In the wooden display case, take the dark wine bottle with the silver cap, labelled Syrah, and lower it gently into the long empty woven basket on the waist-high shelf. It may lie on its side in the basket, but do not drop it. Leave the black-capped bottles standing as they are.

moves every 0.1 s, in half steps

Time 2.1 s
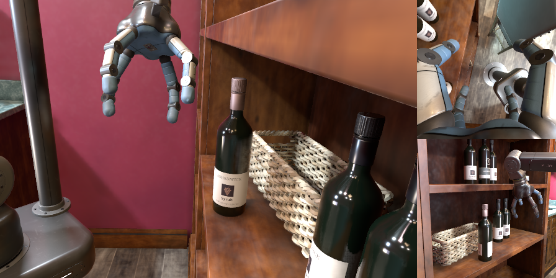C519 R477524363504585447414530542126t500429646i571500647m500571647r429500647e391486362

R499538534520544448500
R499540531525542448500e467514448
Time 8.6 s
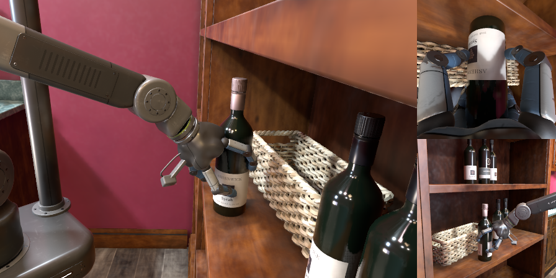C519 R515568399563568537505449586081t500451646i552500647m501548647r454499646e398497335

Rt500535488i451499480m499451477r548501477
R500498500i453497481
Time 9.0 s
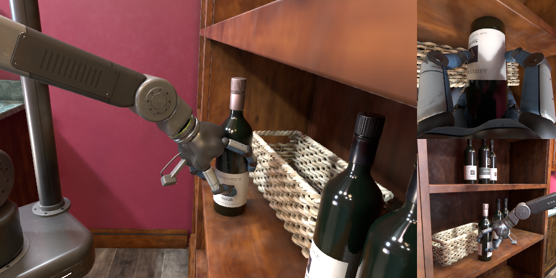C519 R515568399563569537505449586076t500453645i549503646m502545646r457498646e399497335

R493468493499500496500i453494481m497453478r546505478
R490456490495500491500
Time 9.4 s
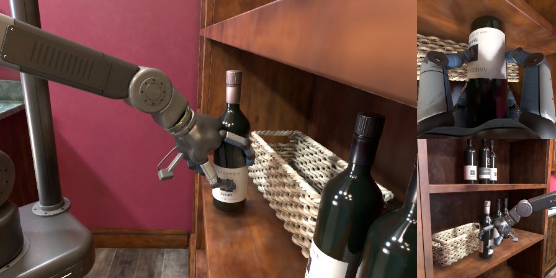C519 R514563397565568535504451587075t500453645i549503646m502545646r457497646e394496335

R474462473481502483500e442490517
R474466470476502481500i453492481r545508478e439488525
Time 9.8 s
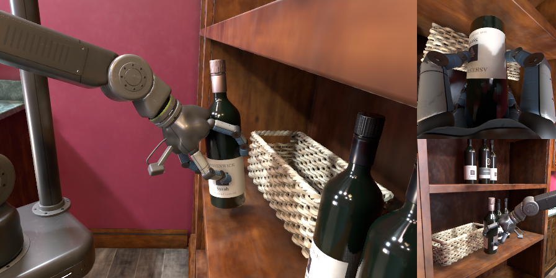C519 R510558393572564526500462593075t500453645i549503646m502545646r457497646e385494339

R481472474462502481500
R485470476459502483500
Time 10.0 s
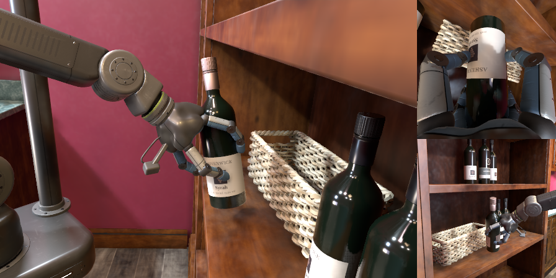C519 R508556390576563519499472596075t500453645i549503646m503545646r457497646e380493343

R493466479456504486500i453489481m494453478r545510478
R500464483454504489500
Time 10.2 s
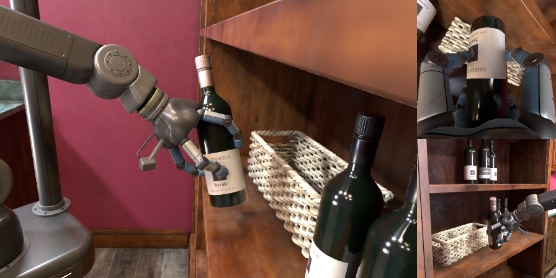C519 R508554388578561511499484599075t500453645i549503646m503545646r457497646e377492347

R507458487452504490500
R513458490452506493500i453488481m493453478r545511478
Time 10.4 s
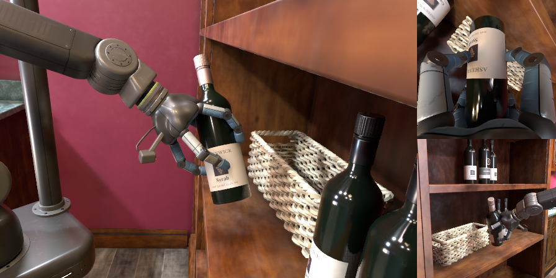C519 R508551387580560502500497600075t500454645i549503646m503545646r457498646e376490351

R517456492452506493500
R524456493452506493500
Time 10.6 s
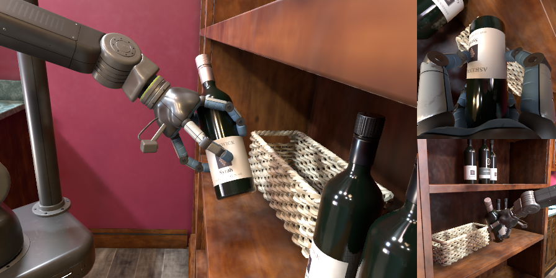C519 R510548386581558493501511599075t500454645i549503646m503545646r457498646e377489355

R530456494452504493500i453487480m492453477r545512477
R535458497453504495500
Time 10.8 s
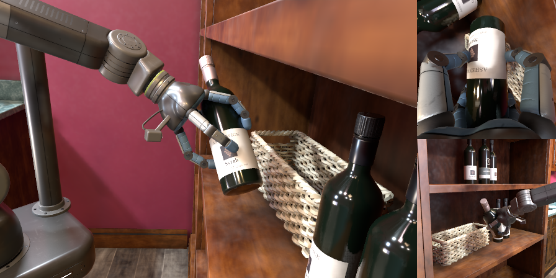C519 R512545385582555484503524597075t500454645i549503646m503545646r457498646e380488359

R543460495453504495500
R548462495453504495500i453486480m491453477r545513477
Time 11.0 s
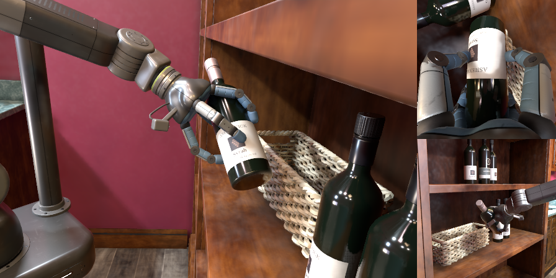C519 R515542384582552476504536593075t500454645i549503646m503545646r457498646e383486363

R558466497452504493500
R569472500452504493500i453485480
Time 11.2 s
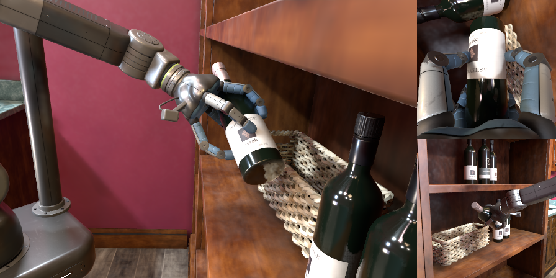C519 R520539383583547469506548587075t500454645i549503646m502545646r457498646e387485368

R589484509452504496500
R604496519456504500500
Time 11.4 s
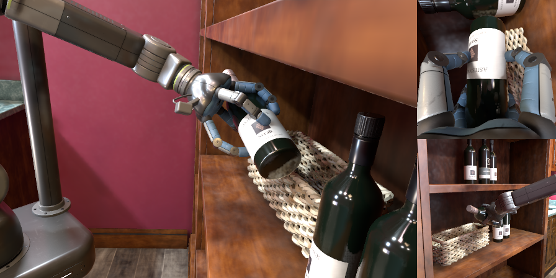C519 R526538383583541462508560580075t500454646i549503646m502545646r457498646e393485374

R611512529462504503500i453484480m490453477r545514477
R608522535470504506500
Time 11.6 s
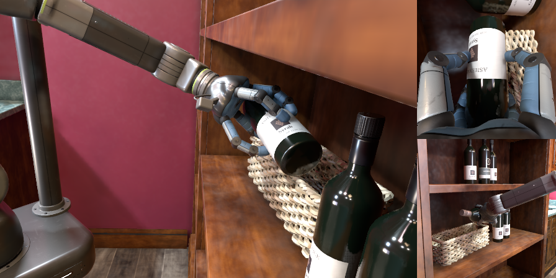C519 R535538385582536456508569572075t500454646i549503646m502545646r457499646e402486383

R595528533479502507500
R579526530484502507500i454482480r546514477e578534573
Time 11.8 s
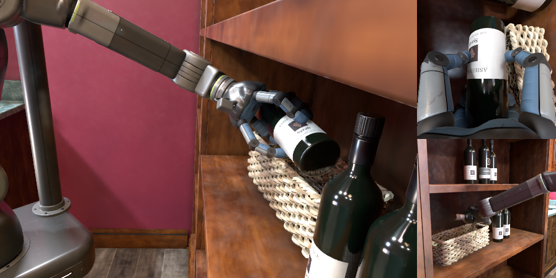C519 R544541388581535453507574566075t500454646i549503646m502545646r457499646e411489390

R550516521
R525506512
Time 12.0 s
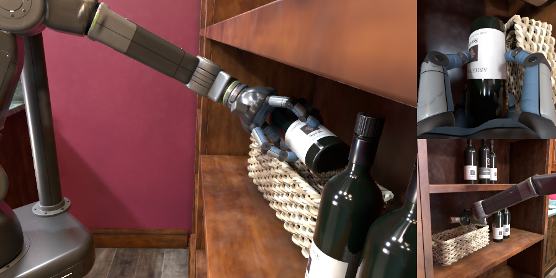C519 R549543390580534451506577563075t500454646i549503646m502545646r457499646e416491395

Rm489453477r546515476
R501496499501500501500
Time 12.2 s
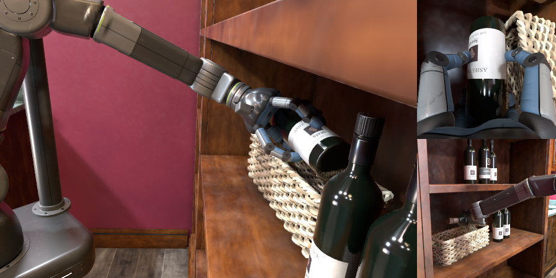C519 R550544390580534451506577563075t500454646i549503646m502545646r457499646e417492396

hold
Ri454481480m488452477r546515476
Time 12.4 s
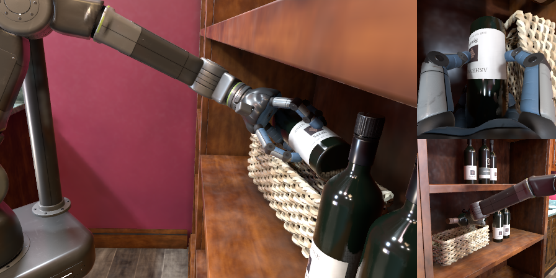C519 R550544391580534451506577563075t500454646i549503646m502546646r457499646e417492396

hold
hold
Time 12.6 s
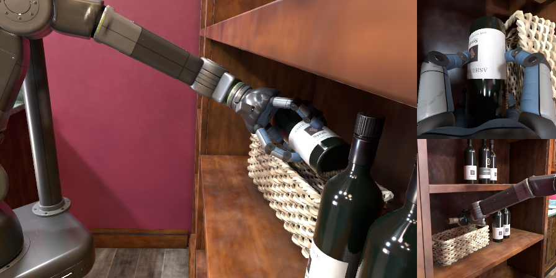C519 R550544390580535451505577563075t500454646i549503646m502546646r457499646e417492396

hold
Ri454480481r546517476
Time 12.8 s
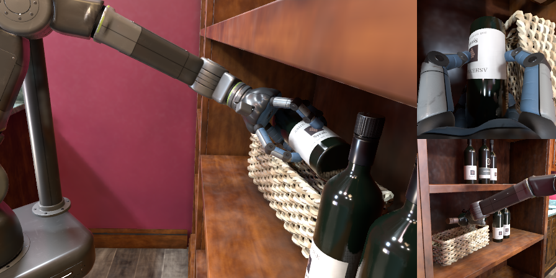C519 R550544390580535451505577563075t500454646i549503646m502546646r457499646e417492396

R497492500
hold
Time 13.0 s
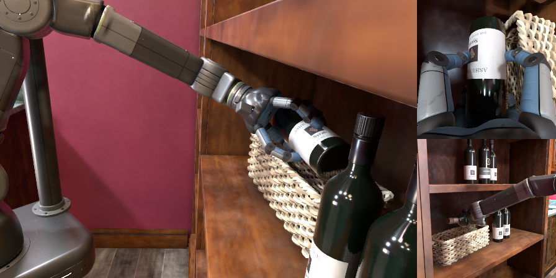C519 R550544390580535451505577563075t500454646i549503646m502546646r457500646e417492396

Ri455479481m487452477
hold
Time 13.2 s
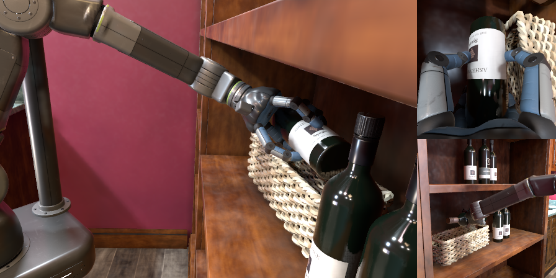C519 R550543390580535451505577563075t500454646i549503646m502546646r457500646e417492396

hold
R513506505500502503500
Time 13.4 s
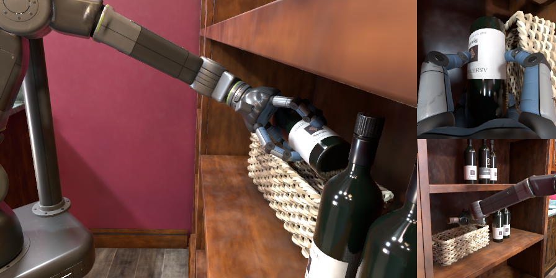C519 R550543390580535451505577563075t500454646i549503646m502546646r457500646e417492396

R527516511498504507500i455478480m486452476r546518475
R545528518494506514500
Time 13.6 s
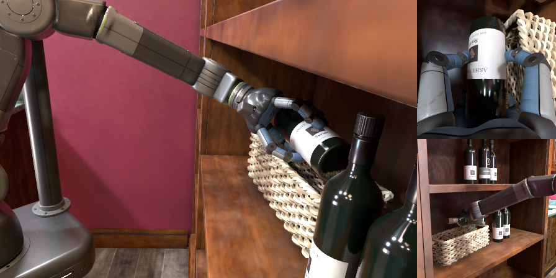C519 R552544391579535450505578563075t500454646i549503646m502546646r457500646e419493397

R555534520488508520500
R552536517484508527500
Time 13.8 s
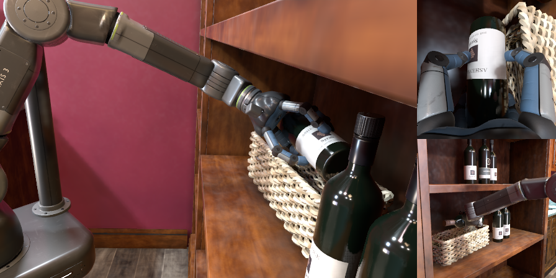C519 R556547392576538447503580560075t500454646i549503646m502546646r457500646e424496401

R542536509481508532500
R528530503481506538500i455477480r546519475
